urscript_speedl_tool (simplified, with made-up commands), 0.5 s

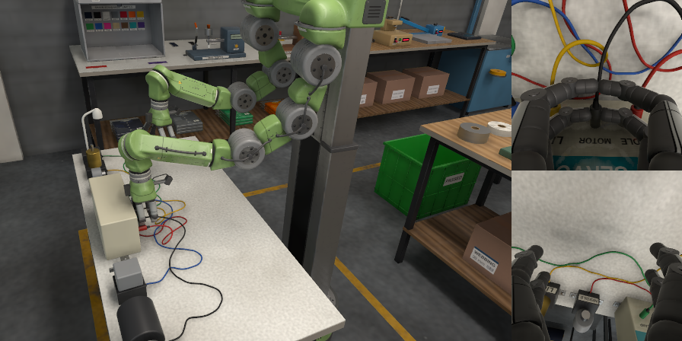R -325 670 1324, -8 100 -3, 72 4 -69, 126, tips 19 -71 147, 18 71 147, -18 72 147, -18 -71 147. L -295 746 971, 2 100 1, 44 0 -90, 0, tips 18 8 131, 18 -6 131, -18 -13 129, -18 11 129. Base. Camera 795, 3 50 87, 100 -5 0

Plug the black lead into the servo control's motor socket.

right: speedl(in_tool([-0.001, 0.000, 0.001, 0.00, 0.00, 0.00]), a=5)
right: rq_move(1)
right: set_thumb([0.000, 0.000, 0.000])
right: set_index([0.000, 0.000, 0.000])
right: set_middle([0.000, 0.000, 0.000])
right: set_ring([0.000, 0.000, 0.000])
left: speedl(in_tool([0.010, -0.001, 0.003, 0.00, 0.00, 0.00]), a=5)
left: rq_move(232)
left: set_thumb([-0.001, 0.055, 0.030])
left: set_index([0.000, -0.078, 0.048])
left: set_middle([0.000, -0.059, 0.041])
left: set_ring([0.000, 0.063, 0.042])
set_base([0.000, 0.000, 0.000])
